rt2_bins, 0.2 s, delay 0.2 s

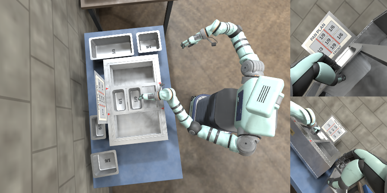R 520 -332 262, 34 16 -93, 84 40 37, 37, tips 13 15 104, 18 64 105, 3 65 105. L 760 32 146, 49 14 -86, -82 -25 -51, 0, tips 12 -33 104, 17 -45 105, 3 -45 106. Base. Camera 705 186 1349, 2 -14 -99, -99 -16 0

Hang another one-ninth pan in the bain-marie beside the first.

0 128 128 128 128 128 128 136 128 128 128 128 128 128 128 128 128 130 127 127 130 129 126 255 127 128 128 128 128 128 128 129 127 128 128 128
